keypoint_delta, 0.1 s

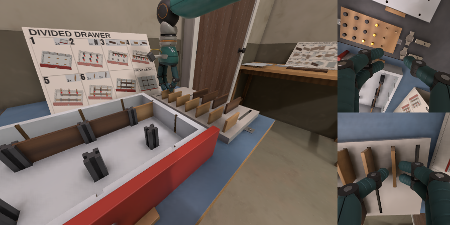R -2 143 457, 0 100 -1, -63 1 78, 15, tips 0 -17 146, 12 16 146, -12 16 146. L -460 -46 -29, 1 100 0, -81 0 58, 31, tips 0 25 145, 12 -23 147, -12 -23 147. Base. Head -30 30. Camera 189, 0 50 87, 100 0 0

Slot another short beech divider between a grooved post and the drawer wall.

R500513500494500507505500493t500505500i500496500m500495500 L500500500496500503504500497t500501500i500499500m500499500 B500500500 E500500
